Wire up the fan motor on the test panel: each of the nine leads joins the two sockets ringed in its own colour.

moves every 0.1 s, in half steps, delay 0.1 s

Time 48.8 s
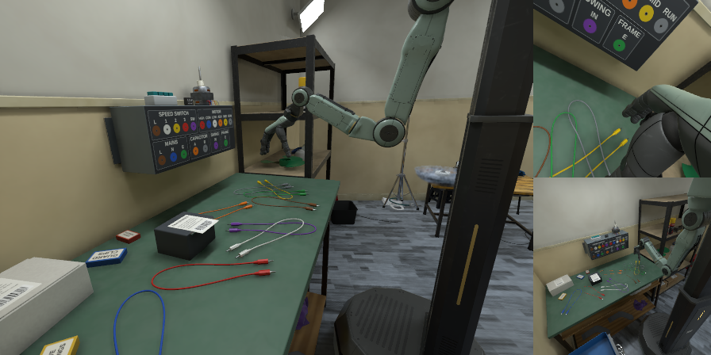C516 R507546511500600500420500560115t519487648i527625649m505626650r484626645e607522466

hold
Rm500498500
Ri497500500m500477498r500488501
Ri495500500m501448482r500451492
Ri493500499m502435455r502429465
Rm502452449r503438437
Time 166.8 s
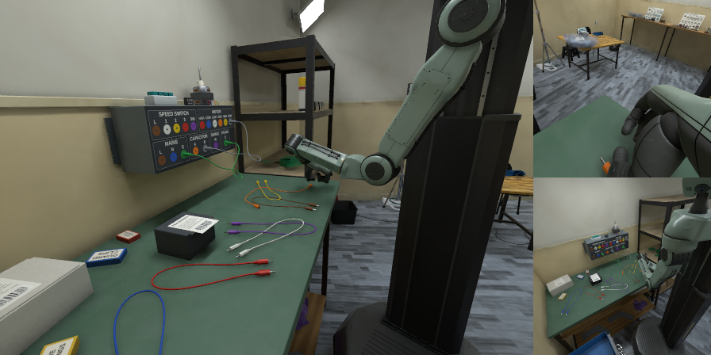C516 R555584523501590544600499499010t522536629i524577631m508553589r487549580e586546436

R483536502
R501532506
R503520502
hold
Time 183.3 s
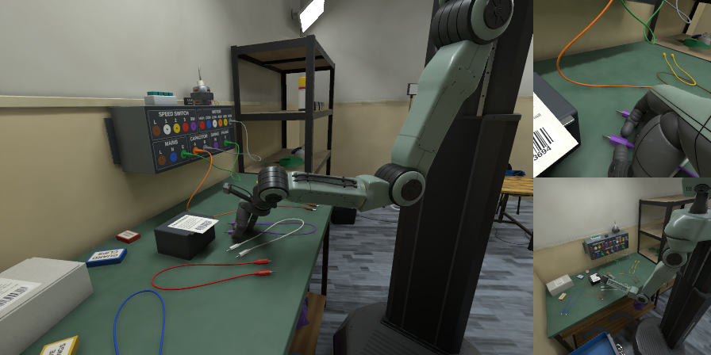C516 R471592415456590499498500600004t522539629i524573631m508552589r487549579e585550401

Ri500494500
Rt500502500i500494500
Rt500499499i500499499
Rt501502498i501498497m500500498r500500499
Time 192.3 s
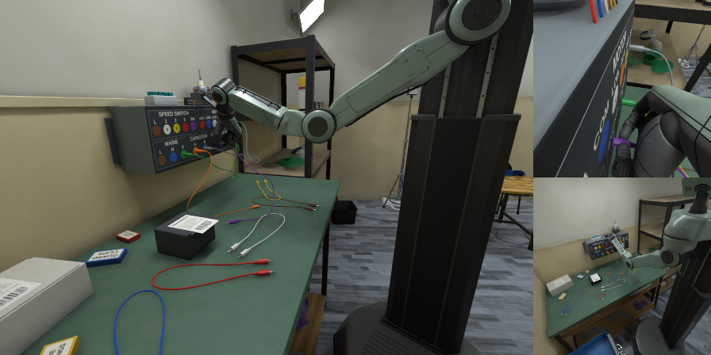C516 R448536499452587512549516586000t520542629i524567632m508554575r486552568e539512436

R523482490t500499500i500501500
R545468481i500501500
R566468472t500495500i500505500m500500501
R579478465t501494500i499508499m500499506r500498505
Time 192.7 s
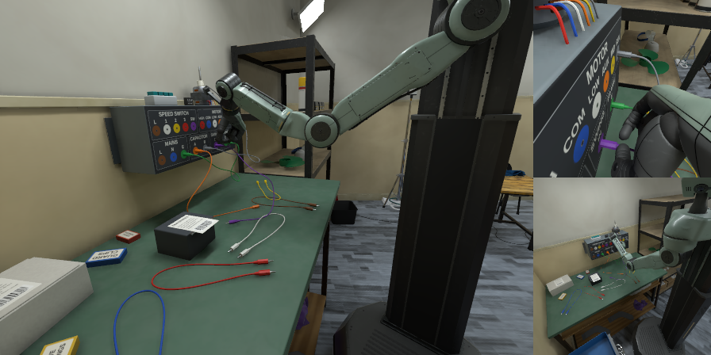C516 R454531496452587512549516585001t520541629i524568632m508554575r486552568e542515435

R570504448501496498500t502496500m500499507r500499506
R552530432502488497500t502500500i499503499m500500507r500499506
R532550419504484495500m500500507r500499506
R515558414505482494500m500500506r500499506
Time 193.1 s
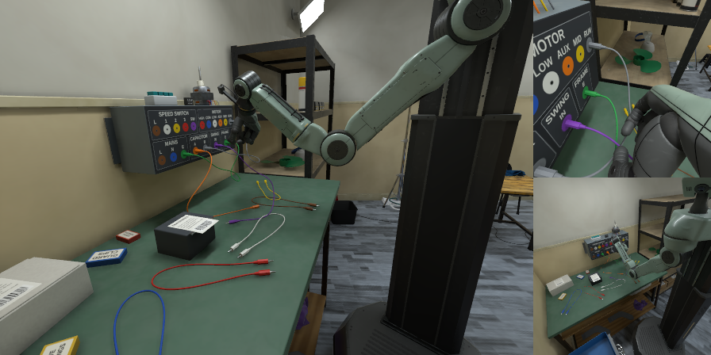C516 R468534484452587510545514588008t522537629i523576631m508553583r486550574e552528429

R508562413505480494500m500500503r500499505
R510566417505478496500m500500502
R518568423505478496500m500500502
R526568427505478496500
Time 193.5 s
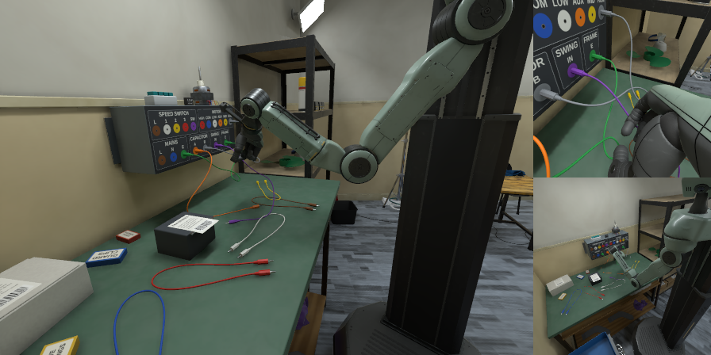C516 R471548465454588507531509595007t522538629i523575631m508553588r487549580e563539418

R531566426506478499500m500499501
R533566424506478499500
R534562423504476498500
R532556421504476498500
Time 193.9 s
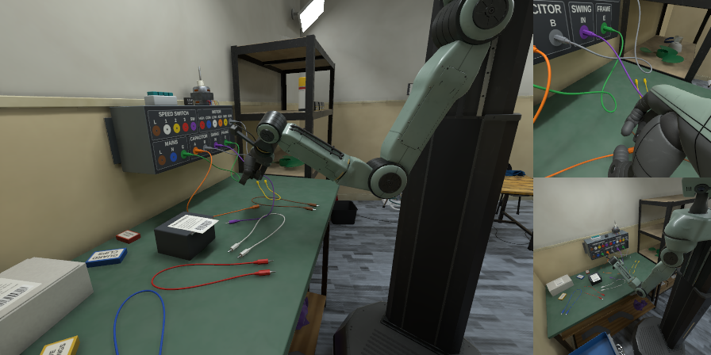C516 R478562448454589504514503599007t522538629i524575631m508552589r487549580e579548411

R533556424504476498500
R530560430502476497500
R524562448501482498500
R515558471501490498500
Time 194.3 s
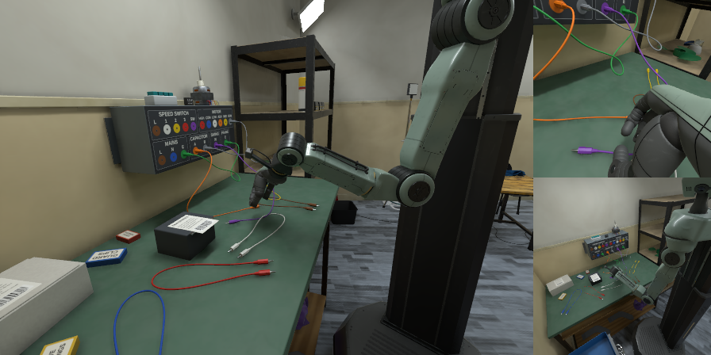C516 R485575432456590498497500600007t522538629i524575631m508552589r487549580e595553407

R507538488
hold
hold
hold
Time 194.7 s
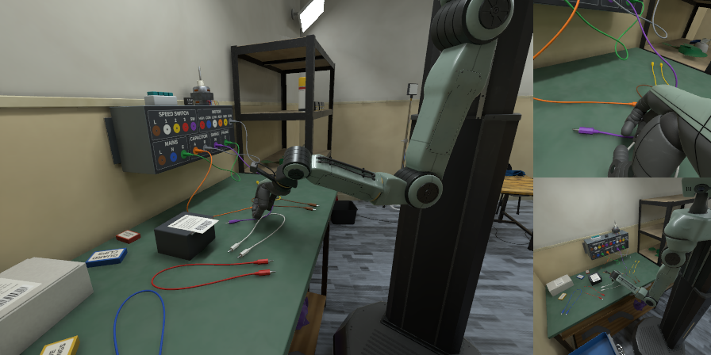C516 R486582429456590498494500600007t522538629i524575631m508552589r487549580e600554406

hold
R484504505500490500500
R464508511502480501500
R451510515500476500500
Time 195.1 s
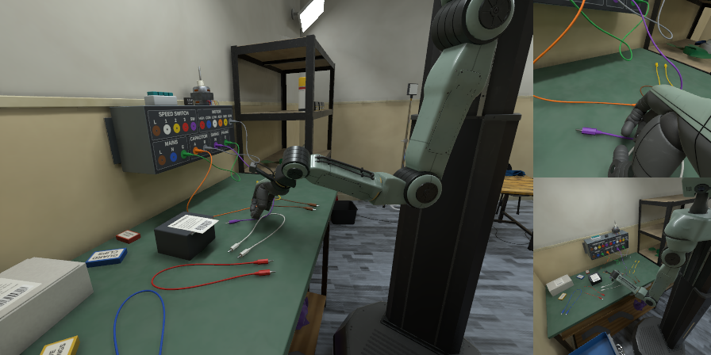C516 R483583430456590495489500599007t522538629i524575631m508552589r487549580e600554406

R444508518498472499500
R444510518499472502500
R451516515500476503500
R468524509
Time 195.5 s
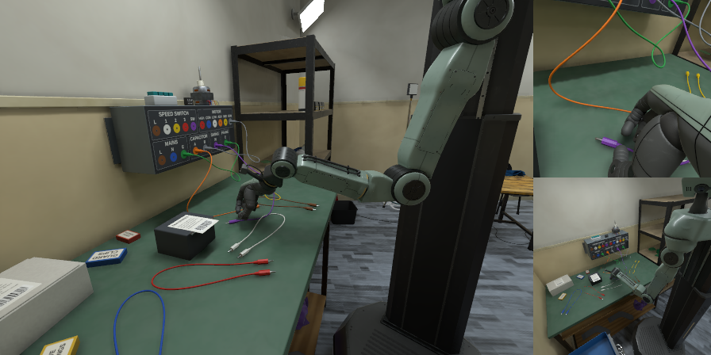C516 R472585433458590486469500595007t522538629i524575631m508552589r487549580e594552408

R487530500500496500500
R497528498
R498520499
R500510500
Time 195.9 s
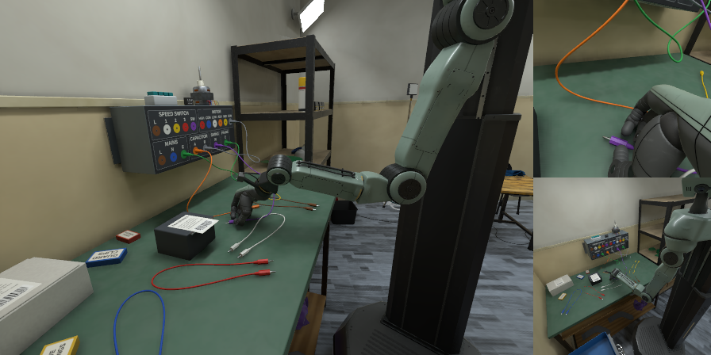C516 R469591433459590485466500594007t522538629i524575631m508552589r487549580e592552409

hold
Rt500501500i500498500
Rt500504500i501495500
Ri501495500
Ri501495500
